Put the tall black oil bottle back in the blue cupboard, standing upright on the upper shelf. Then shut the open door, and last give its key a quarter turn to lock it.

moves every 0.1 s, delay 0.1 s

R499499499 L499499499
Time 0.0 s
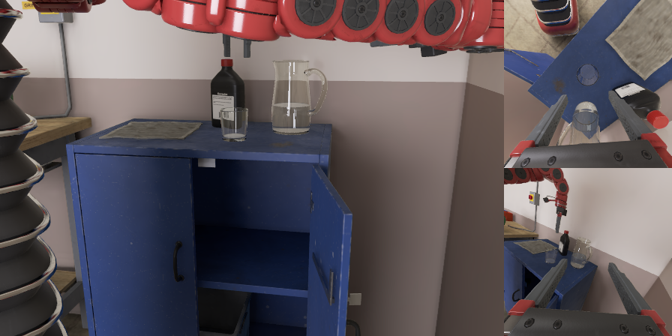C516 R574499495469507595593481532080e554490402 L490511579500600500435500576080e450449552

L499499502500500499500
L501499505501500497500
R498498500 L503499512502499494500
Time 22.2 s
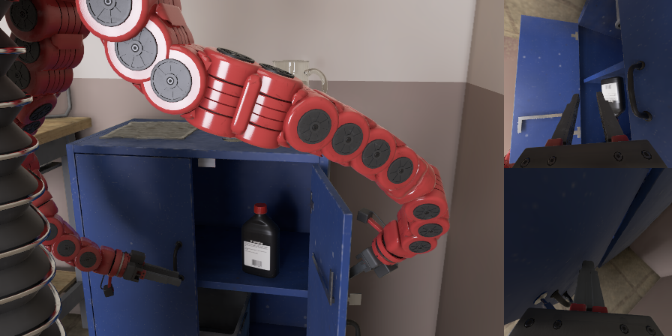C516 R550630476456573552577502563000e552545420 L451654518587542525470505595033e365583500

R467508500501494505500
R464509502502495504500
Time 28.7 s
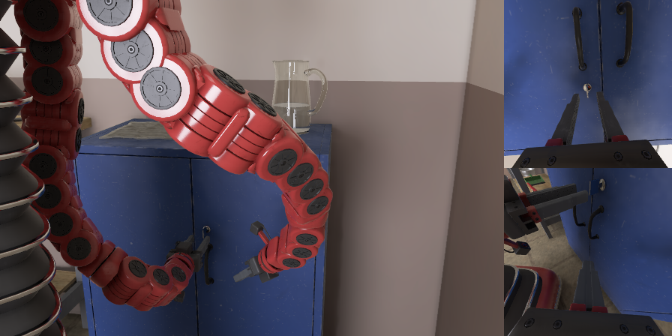C516 R490648509447564556576507564000e524564441 L465629530518500598402500518033e415597453

L500498504
L501498508
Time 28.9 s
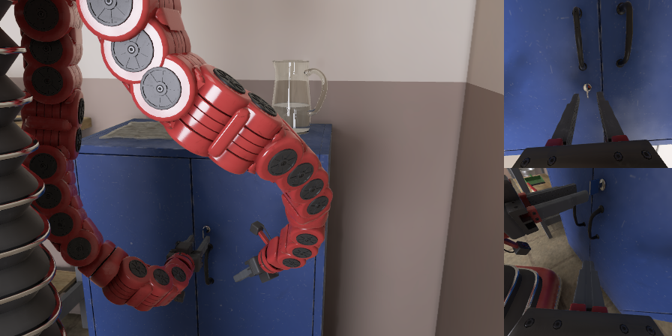C516 R490648509447564556576507564000e524564441 L465629530518500598402500518033e415597453

L502498515
L503498519500501501500
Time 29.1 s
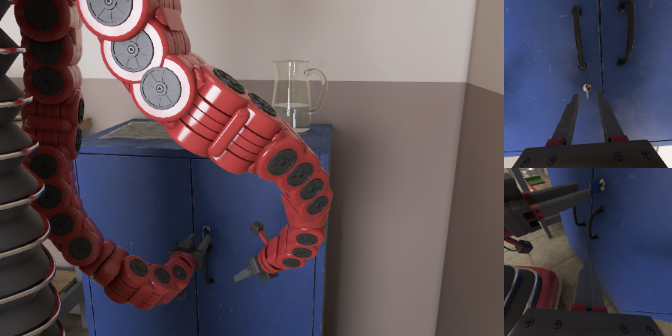C516 R490648509447564556576507564000e524564441 L465629531518500598402500518033e415597454

L504499521
L503499519
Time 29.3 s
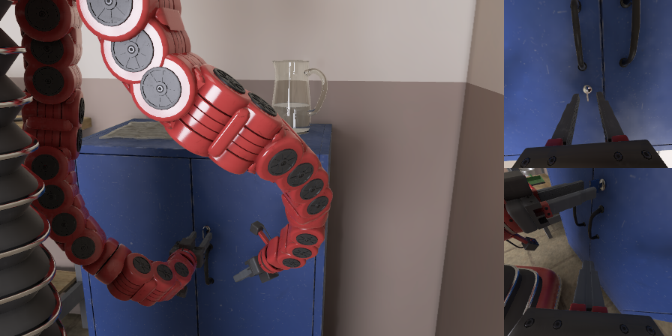C516 R490648509447564556576507564000e524564441 L466629535519499598402500519033e416597456

L502499515
L501498511
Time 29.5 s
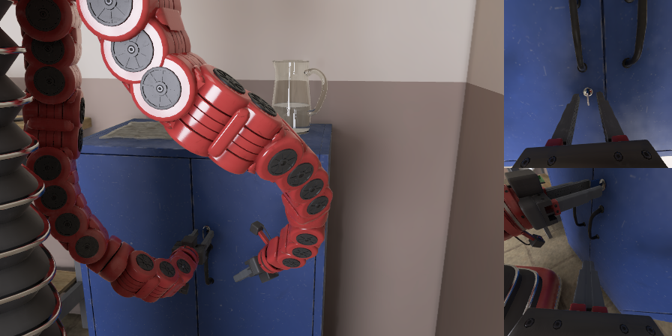C516 R490648509447564556576507564000e524564441 L467629539519500598402499519033e417598458

L500499505
hold
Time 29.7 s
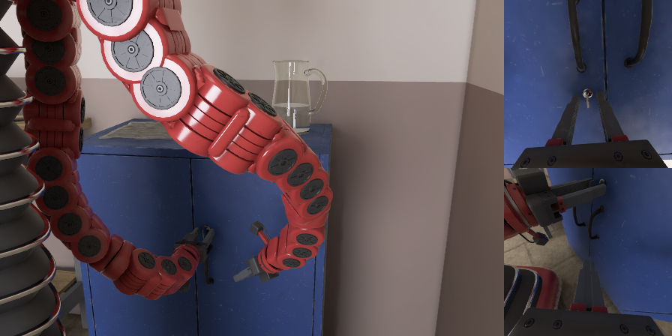C516 R490648509447564556576507564000e524564441 L467628541519500598402499519033e417598460

hold
L500500499500500500467
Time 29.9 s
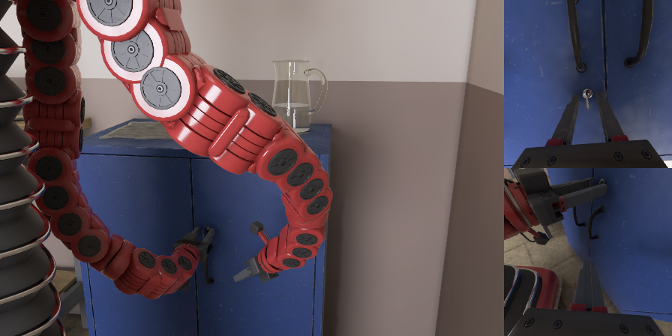C516 R490648509447564556576507564000e524564441 L467628541519500598402499519033e417598460

hold
hold
hold
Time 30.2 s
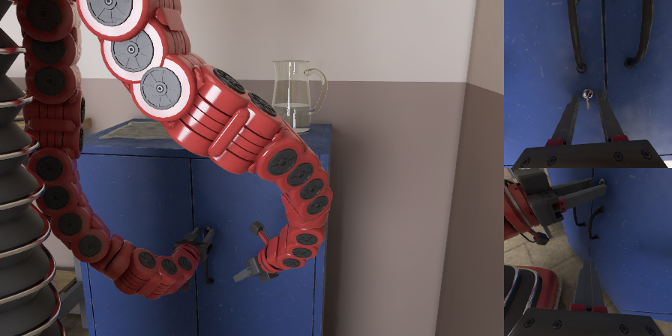C516 R490648509447564556576507564000e524564441 L467629541519500598402499519031e417598460

hold
hold
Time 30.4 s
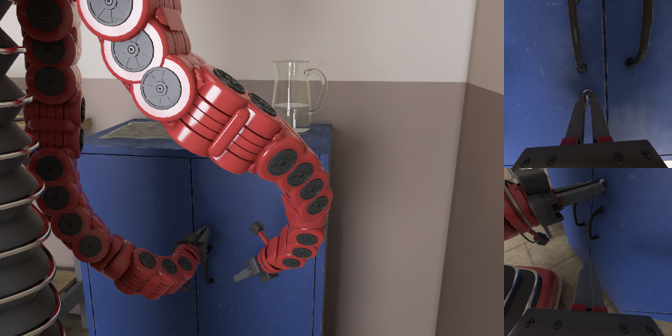C516 R490648509447564556576507564000e524564441 L467629541519500598402499519003e417598460

L499499500500500497500
L499499500499500494500
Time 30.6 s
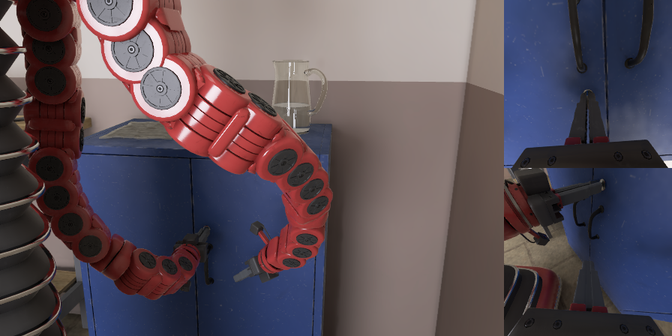C516 R490648509447564556576507564000e524564441 L467629541519500598402500519003e417598460

L499499500498500486500
L499499500496500476500
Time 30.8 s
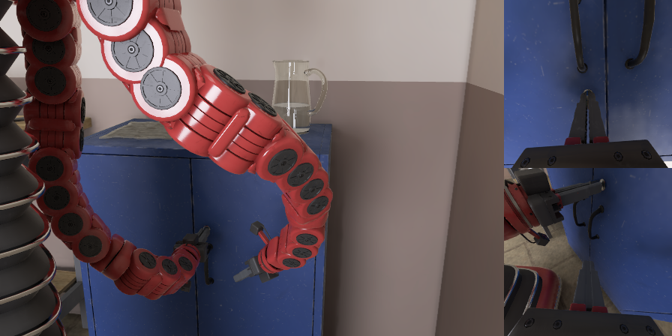C516 R490648509447564556576507564000e524564441 L467629541519500598402502519003e418598460

L499499500495500467500
L499499500494500460500
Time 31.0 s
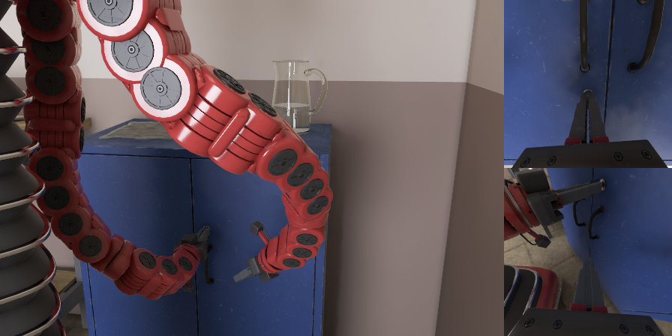C516 R490648509447564556576507564000e524564441 L467629541519500598402510519003e418598460

L499499500493500456500
L499499500493500454500
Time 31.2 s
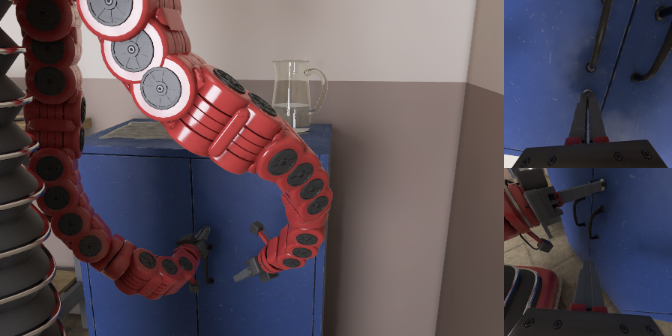C516 R490648509447564556576507564000e524564441 L467629541519500598407531518003e418598461

L499499500493500454500e497501506
L499499500493500454500
